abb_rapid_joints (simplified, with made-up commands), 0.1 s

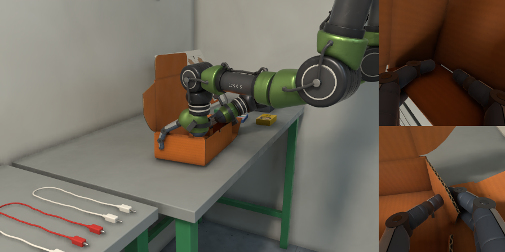R joints -7 -6 83 65 -39 34, 586 -106 37, 83 1 -55, 2 -100 1, 0, tips 0 -5 143, 12 7 147, -12 11 148. L joints -13 4 88 4 -91 28, 561 139 38, 63 11 -77, -74 -25 -63, 28, tips 0 24 144, 12 -18 145, -12 -25 147. Torso joints 710. Base. Camera 39 954 387, 47 -84 -28, -87 -49 -1
T_ROB_R: MoveAbsJ [-7.3,-5.7,82.5,65.3,-38.7,34.0], v10, fine, tool0;
T_ROB_R: g_MoveTo 0.0;
T_ROB_R: Set_thumb [0.0,-5.0,143.3];
T_ROB_R: Set_index [11.5,6.5,146.7];
T_ROB_R: Set_middle [-11.5,11.2,147.7];
T_ROB_L: MoveAbsJ [-12.7,3.6,88.4,4.0,-90.9,27.9], v10, fine, tool0;
T_ROB_L: g_MoveTo 28.1;
T_ROB_L: Set_thumb [0.0,23.8,144.1];
T_ROB_L: Set_index [11.5,-17.8,145.2];
T_ROB_L: Set_middle [-11.5,-25.0,146.6];
Set_torso [709.8];
Set_base [0.0,0.0,0.0];

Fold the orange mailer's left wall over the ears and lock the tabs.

T_ROB_R: MoveAbsJ [-7.3,-5.6,78.2,73.5,-36.3,25.9], v400, fine, tool0;
T_ROB_R: Set_thumb [0.0,12.2,134.5];
T_ROB_R: Set_index [11.5,-8.1,139.5];
T_ROB_R: Set_middle [-11.5,-7.2,139.3];
T_ROB_L: MoveAbsJ [-12.5,1.1,88.2,3.9,-83.1,26.1], v100, fine, tool0;
T_ROB_L: g_MoveTo 43.3;
T_ROB_L: Set_thumb [0.0,30.7,145.0];
T_ROB_L: Set_index [11.5,-29.1,146.6];
T_ROB_L: Set_middle [-11.5,-29.9,146.5];
Set_torso [708.3];
Set_base [-0.1,0.0,0.0];
